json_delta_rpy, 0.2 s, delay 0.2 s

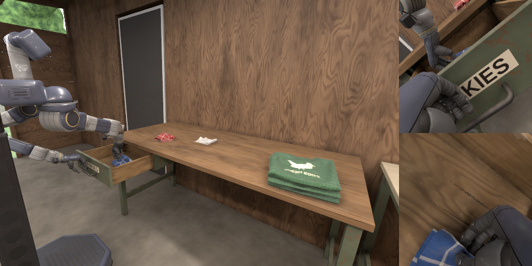R 489 173 679, -1 -41 -91, 2 91 -41, 0, tips 16 41 122, 21 56 125, 4 57 124, -12 53 122, -27 55 109. L 235 149 704, 35 0 -94, -94 -1 -35, 21, tips 15 -29 124, 21 -65 126, 4 -65 125, -13 -65 121, -27 -68 109. Base. Camera -144 -1081 1243, 76 60 -26, 63 -78 2

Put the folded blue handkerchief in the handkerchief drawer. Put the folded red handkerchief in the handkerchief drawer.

{"right": {"position": {"x": 0.1, "y": -0.3, "z": 0.0}}}
